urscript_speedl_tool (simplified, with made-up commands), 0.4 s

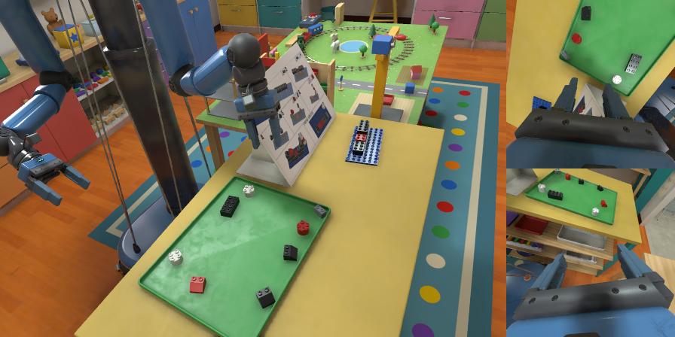R -551 570 651, 76 53 -38, -21 -35 -91, 94. L -25 503 696, 13 97 -22, -95 19 24, 48. Base. Camera 709, -8 64 76, 99 12 0

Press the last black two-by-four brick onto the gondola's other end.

right: speedl(in_tool([0.000, 0.000, 0.000, 0.00, 0.00, 0.00]), a=5)
right: rq_move(0)
left: speedl(in_tool([0.091, 0.170, 0.135, -0.39, -0.05, 0.05]), a=5)
left: rq_move(125)
set_base([0.000, 0.000, 0.000])
